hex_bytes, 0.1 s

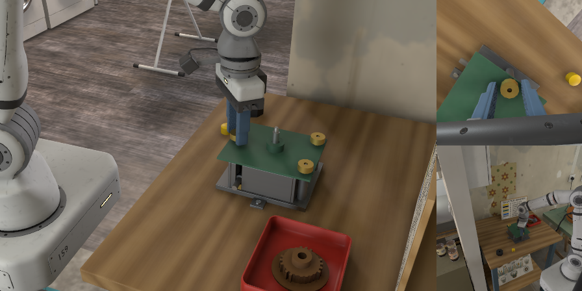R 36 468 729, 0 100 0, -33 0 94, 34. Base. Camera 1412, 0 56 83, 100 0 0

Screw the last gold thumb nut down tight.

800800800800800800FFD800800800
